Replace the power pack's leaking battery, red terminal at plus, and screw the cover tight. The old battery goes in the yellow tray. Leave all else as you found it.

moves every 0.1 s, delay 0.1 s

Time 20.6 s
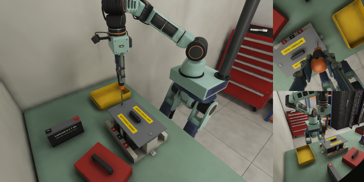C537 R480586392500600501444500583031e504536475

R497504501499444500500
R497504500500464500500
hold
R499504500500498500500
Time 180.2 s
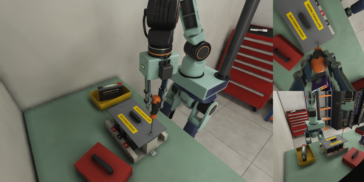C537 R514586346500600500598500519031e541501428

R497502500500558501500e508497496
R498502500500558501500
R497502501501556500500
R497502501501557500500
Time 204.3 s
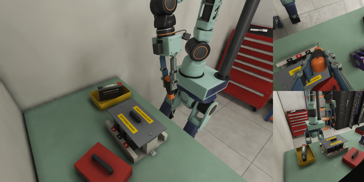C537 R532588378518595476532471410031e582489446

R500534514506549481500
R499535513507549480500
R499535513507547480500
R500535511506541482500
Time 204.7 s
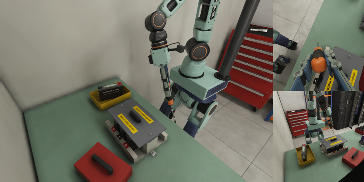C537 R532602384525591468455482412031e573489447

R499533509506532485500
R498531508504521490500
R495528509502511495500
R493525512501504499500
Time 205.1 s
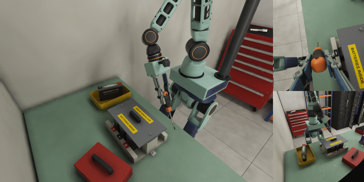C537 R531616388529588463422499438031e559491448

R489523515501501500500
R487522518
R487526518
R488527517
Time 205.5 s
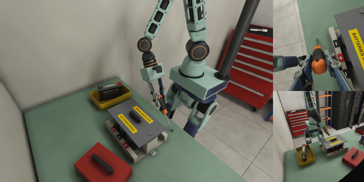C537 R526626394529588462420500440032e547495451

R489527516
R490527514
R492527511
R493526509
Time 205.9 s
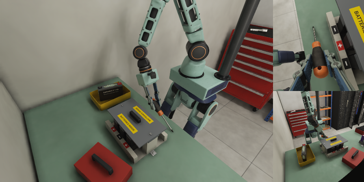C537 R521638401529588462420500439031e534501454

R495523507
R496520505
R498517503
R498512502
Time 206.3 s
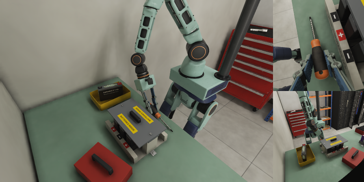C537 R519648403529588462420500439031e525507455

R499507501
hold
R500501500
R500501500501500501500
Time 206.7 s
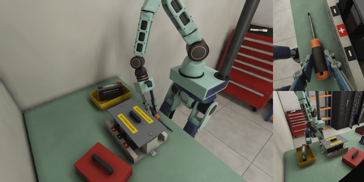C537 R519650404529588462420500439031e524508455

hold
R500500500500500500524
hold
hold
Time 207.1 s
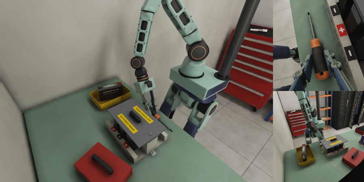C537 R519650404529588462420500439034e523509456

hold
hold
hold
hold
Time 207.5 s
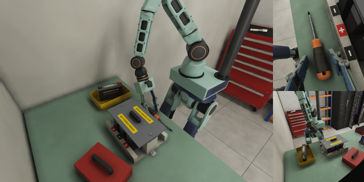C537 R519650404529588462420500439055e524508455

R500496500
R500491500
R500482500
R499473501
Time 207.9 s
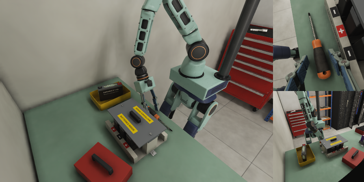C537 R519648404529588463420500439055e528505455

R498465503
R496460505
R493456508
R492455511500500500540
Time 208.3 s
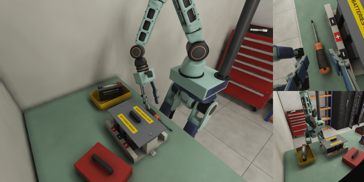C537 R518632405528588463421500439055e544496453

R490454512500500500540
R491456512500500499540
R490459512500500499540
R492464510500500499540
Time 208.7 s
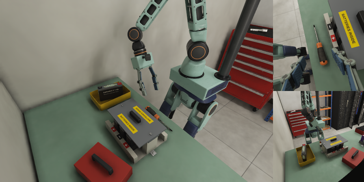C537 R514613410528589463420500440085e559491452

R495475507500500499540
R496485504500500500532
R497494502
hold
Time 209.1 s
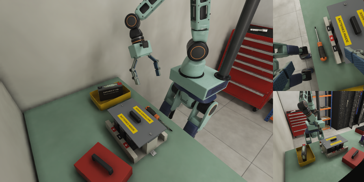C537 R512603413528589463420500440138e563490452

hold
R500500500
hold
hold
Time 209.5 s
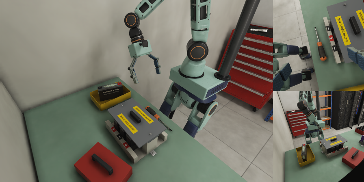C537 R512603413528589463420500440138e563490452

hold
hold
hold
hold
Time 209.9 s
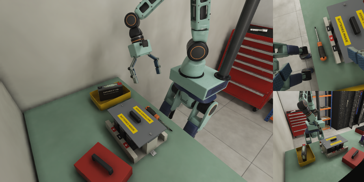C537 R512603413528589463420500440138e563490452

hold
hold
hold
hold
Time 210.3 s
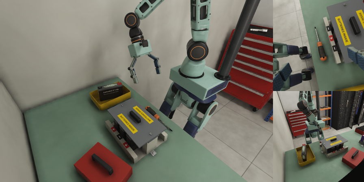C537 R512603413528589463420500440138e563490452

done
